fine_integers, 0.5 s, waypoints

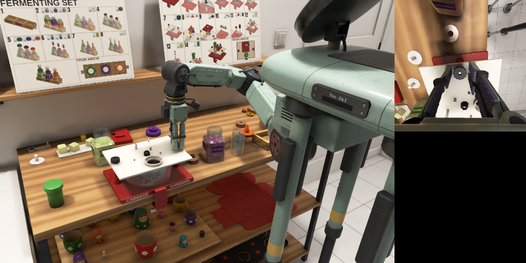R 520 248 117, 0 0 -100, -99 11 0, 36. Base. Camera -340 696 632, 76 -47 -44, -52 -86 3
52044,24829,11736,-20917,23420,3,3617,0,0,0

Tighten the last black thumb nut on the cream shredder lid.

52018,24829,11742,-17278,26217,-10,21,0,4,1
